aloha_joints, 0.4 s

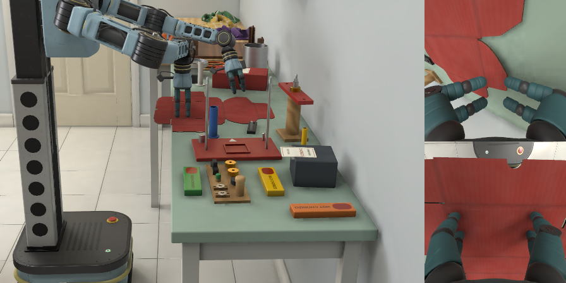R joints 71 31 -92 103 71 -83 -15, 418 -71 15, 1 0 -100, 3 100 0, 112, tips 19 -66 131, 19 66 131, -19 65 132, -19 -66 131. L joints 66 19 -72 49 90 -58 -75, 646 78 26, 22 -50 -84, 13 87 -48, 23, tips 19 20 109, 19 -20 109, -19 -20 109, -19 20 109. Torso joints 655. Base. Camera 328 -2090 644, 9 93 -35, 100 -9 2
[1.153, 0.336, -1.249, 0.850, 1.572, -1.012, -1.314, 0.21, 0.019, 0.020, 0.109, 0.019, -0.020, 0.109, -0.019, -0.020, 0.109, -0.019, 0.020, 0.109, 1.242, 0.540, -1.599, 1.805, 1.241, -1.443, -0.253, 1.00, 0.019, -0.066, 0.131, 0.019, 0.066, 0.131, -0.019, 0.065, 0.132, -0.019, -0.066, 0.131, 0.655, 0.000, 0.000, 0.000]

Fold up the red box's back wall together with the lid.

[1.140, 0.280, -1.263, 0.825, 1.529, -0.973, -1.167, 0.21, 0.019, 0.019, 0.109, 0.019, -0.019, 0.109, -0.019, -0.019, 0.109, -0.019, 0.020, 0.109, 1.230, 0.535, -1.611, 1.790, 1.231, -1.427, -0.275, 0.90, 0.017, -0.061, 0.133, 0.019, 0.061, 0.133, -0.019, 0.064, 0.131, -0.019, -0.060, 0.134, 0.654, 0.000, 0.000, 0.000]
